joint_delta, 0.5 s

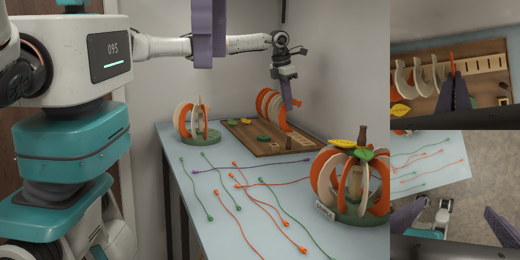R joints 152 34 -123 93 -42 97 -133, 396 -191 404, 0 0 -100, 0 -100 0, 128. L joints 81 58 -69 40 -104 82 5, 553 635 121, 19 8 -98, 41 -91 0, 3. Torso joints 356. Base. Camera 487 -731 459, -20 93 -30, 98 21 -2

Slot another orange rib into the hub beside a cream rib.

R501500500501500500500500 L533522502539493542507497 B500500500
